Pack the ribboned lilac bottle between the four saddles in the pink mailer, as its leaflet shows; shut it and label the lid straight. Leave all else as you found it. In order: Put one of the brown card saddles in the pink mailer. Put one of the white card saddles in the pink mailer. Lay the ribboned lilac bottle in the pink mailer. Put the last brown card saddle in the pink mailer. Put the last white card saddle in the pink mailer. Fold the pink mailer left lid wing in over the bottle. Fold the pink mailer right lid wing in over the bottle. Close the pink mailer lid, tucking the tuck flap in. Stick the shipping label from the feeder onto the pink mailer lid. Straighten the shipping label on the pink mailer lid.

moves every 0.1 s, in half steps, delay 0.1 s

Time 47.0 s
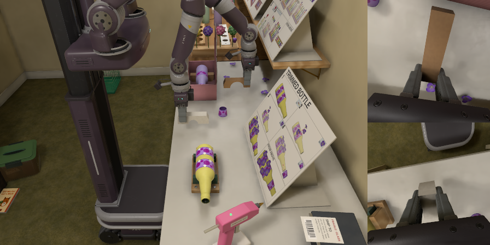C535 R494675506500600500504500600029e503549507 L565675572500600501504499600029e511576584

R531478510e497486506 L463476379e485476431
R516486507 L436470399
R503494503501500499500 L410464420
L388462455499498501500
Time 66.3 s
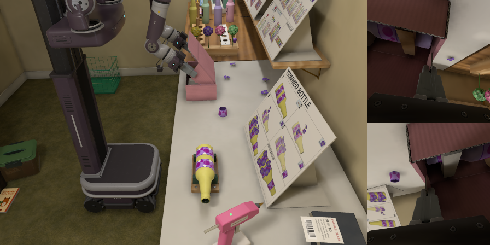C535 R508663573577564496508497600002e473558578 L510662634576565496502503600002e457557638

hold
hold
hold
R494496500
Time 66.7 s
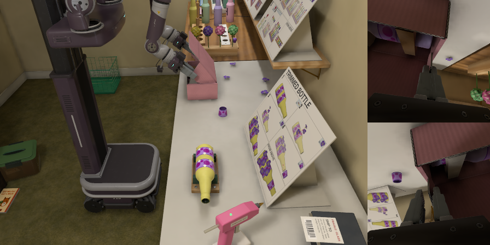C535 R507664572576564494511496599020e473558578 L510662635576565498500504600002e457557639

R476478496
R453460489500500500525e483468492
R445450470494496500500
R448450456484490502500
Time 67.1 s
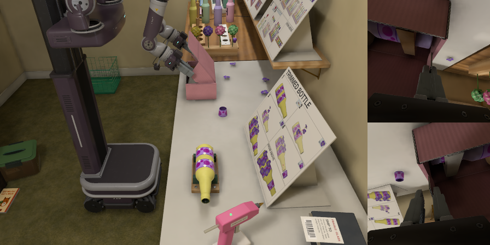C535 R503660571576565494511496599029e471555578 L510662635576565496501505600002e457557639

R461456480471478508500
R475462515459466514500
R481464540455456515500
R483464550454452514500
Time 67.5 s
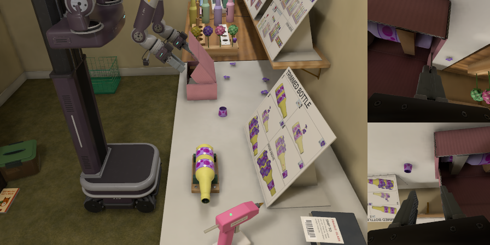C535 R494650567573568493495515599045e468544575 L510663635576565498500504600002e457557639

R483462553457452514500
R482460554458450513500
R486458558459448511500
R489458561461448512500
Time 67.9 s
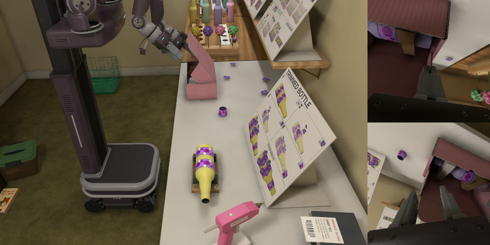C535 R490642578568573496459543580045e460532585 L510663635576565497500504600002e457557639

R499460562461450512500
R513462562462452511500
R524468556466456509500
R531474549469460509500
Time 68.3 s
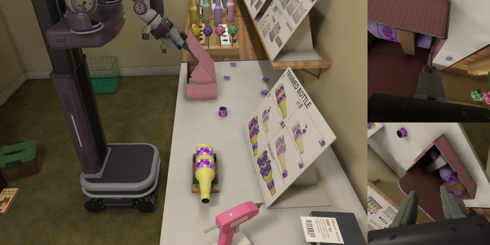C535 R491634591562578498431557544045e450520591 L510662635576565497500504600002e457557639

R531480537473466508500
R525484532479472505500
R516488524485480505500
R510490518489486503500
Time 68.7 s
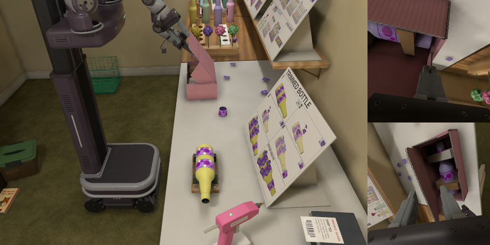C535 R497630600558581497420558513045e447516592 L510662635576565497500504600002e457557639

R505494510494492500500
hold
hold
R509512508500496497500
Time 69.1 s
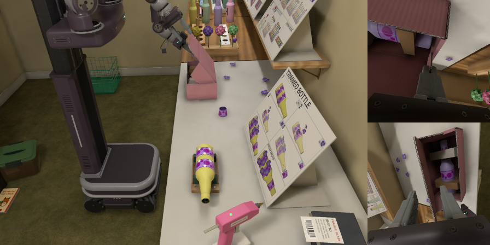C535 R499629602557582497418558504045e446515593 L510662635576565497500504600002e457557639

R519526515500492497500
R523534511
R524534504
R521530501
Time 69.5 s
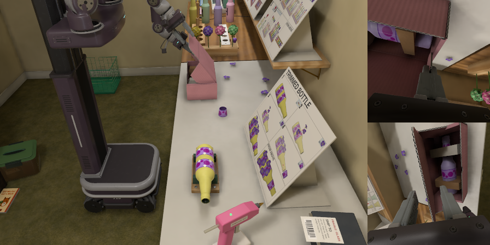C535 R502634604558581499419558501045e450520595 L510662635576565497500504600002e457557639

R517524500500500497500
R507512498
hold
R497498500
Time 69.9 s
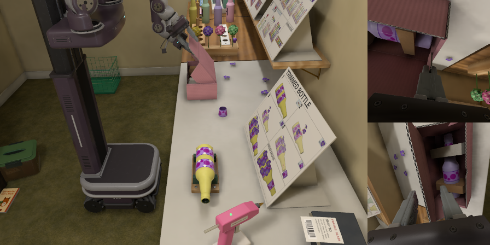C535 R506639604559581499419559501045e455526596 L510662635576565498500504600002e457557639

R497498500500500500460
R499498499500500500460
R499498499500500500467
hold
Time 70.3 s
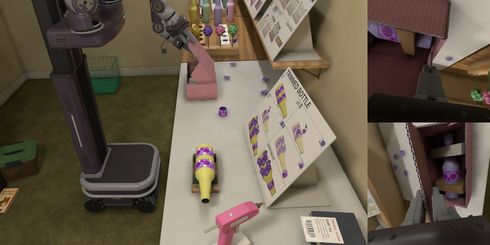C535 R506639604559581499419559501018e455526596 L510662635576565498500504600002e457557639

hold
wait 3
L500500500499500499518
L496496502
L475478506
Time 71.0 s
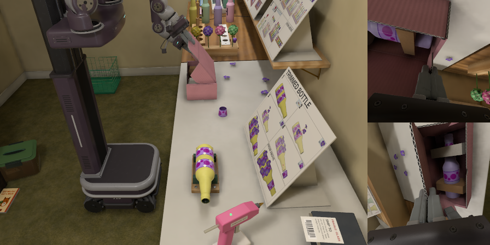C535 R506639604559581499419559502006e455526596 L510663635576565497500504600019e457557639

L459464511
L468472508500500500500e476474508
Re501502501 Le473492508
R499500501 L497494506501500501480
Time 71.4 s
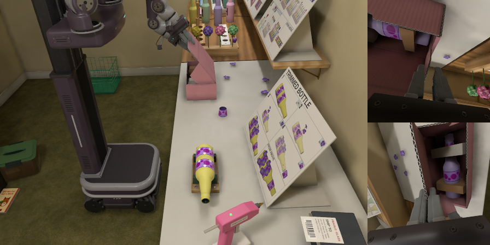C535 R506639604559581499419559502006e455526596 L504658637576565497500505600020e453552640

L497482535506502503500
L493468562513506507500
L507460551522520515500
L523458522529534525500
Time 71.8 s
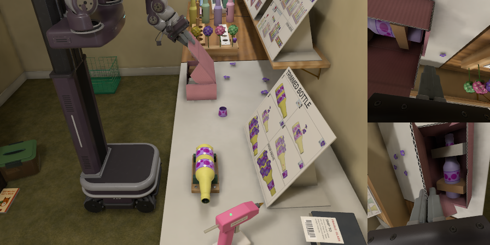C535 R507639604559581499419559502006e455526596 L503654644574567499502500600000e451547646

L537460499532542530500
L543464486529548533500
L552464480526548533500
L556468481528546532500
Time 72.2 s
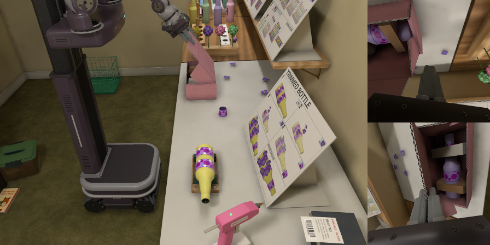C535 R506639604559581499419559502006e455526596 L510646645559581495533482593000e452535651

Re503502503 L550480476522544526500e518506495
L542492468513540521500
L536502462508540518500
L534518452498548517500
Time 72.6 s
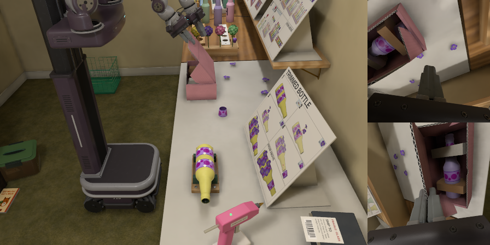C535 R506639604559581499419559502006e455525596 L521642641539592493565478573000e456535650

L534530438486556515500
L531534430478558512500
L525536430473556508500
L517534436475552504500
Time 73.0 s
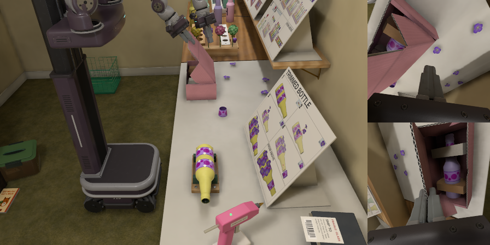C535 R506639604559581499419559502006e455525596 L529648629521594475590491543000e465548649

R499500499500500497500 L510528440475548501500
R499502499500500489500 L503524445476540499500
R496502499498500476500 L494524448479532499500
R497504497498500462500 L485522452486522500500
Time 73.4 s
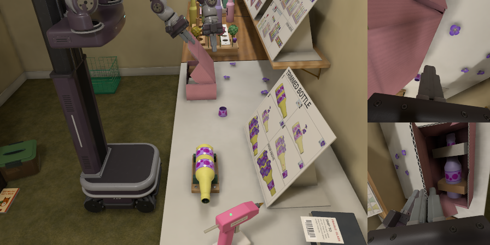C535 R506639604561579499421561502006e455526597 L532654617507589456599499513000e472564649

R497506497497500451500 L478518457492512503500
R496508499497500445500 L474514470496504502500e508496486
R496510499497500445500 L474512484
R496510499498500443500 L483506492
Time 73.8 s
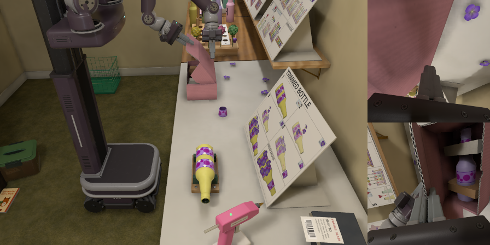C535 R506641604583555499445583502006e456539606 L528659607498585447600501498000e474569646

R494510500497500442500 L491500497
R496512502497500442500 L494500500
R496512502498498443500
R499512501498498443500
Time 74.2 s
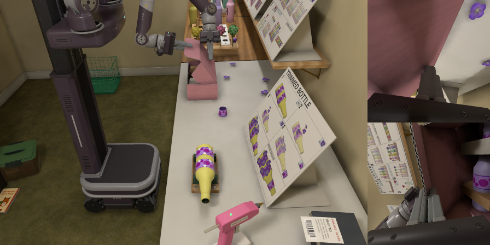C535 R505644604598519497481598501006e456565615 L526659606499585447600500498000e474567645

R499512501498498446500
R499512501499498458500
R500510503499498466500
R501510501499498469500
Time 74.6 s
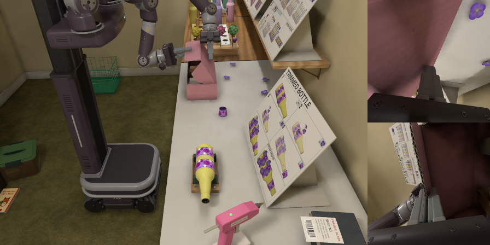C535 R505647604598481497519598500006e455590614 L526659606499585447600500498000e474567645

R500504500499498480500
R496498499 L493502499
R494494500500500514500 L493502499
R489492500501500534500 L490504499
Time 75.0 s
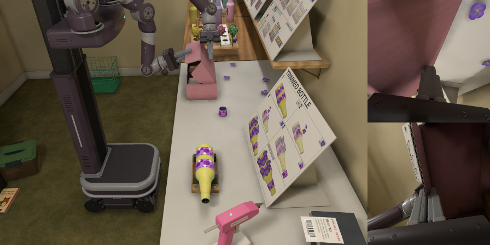C535 R505648604595468498532595499006e450599608 L526659606499585447600500498000e473567645

R483492500501500545500 L487506499
R479494499501500548500 L483508500
R479498499500500544500 L482508499
R480502498500500538539 L483508500
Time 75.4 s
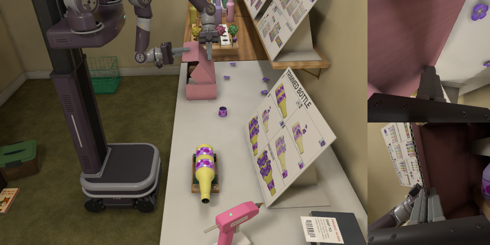C535 R502647605600493498507600500006e449580613 L525660606499585447600500498000e473567645

R486502498499500530500e475440474 L487508499
R491500497501500520500 L489508500
R493502496501500523500
R491506497500500535500
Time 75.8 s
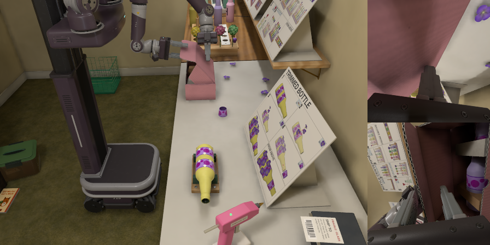C535 R499648605598519498481598501045e445568611 L523660606499584446600500498000e472566645

R486504500500500547500
R473500499501500551500
R467492500501500551500
R465482500500500547500
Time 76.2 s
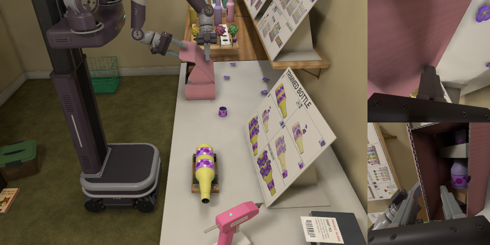C535 R496649605587549499451587501045e445552607 L522661606499584446600500498000e472566645

R466476498500500538500
R469474498501502528500
R476476499502502518500
R483482500500500511460
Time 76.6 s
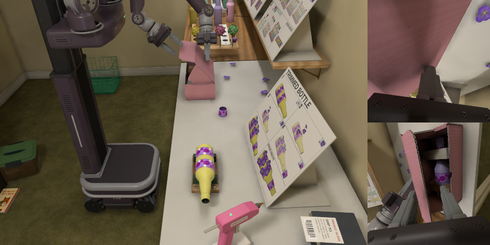C535 R489644605571571499429571501045e442534602 L522661606499584446600500498000e472566645

R492490500500500506460
R497494500499500501472
hold
hold
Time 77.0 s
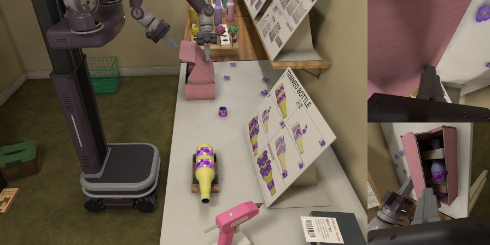C535 R487642605567574499426567501000e441530600 L522661606499584446600500498000e472566645

hold
R503498503501504499500
R507498504501506499500
R511504503500504500500
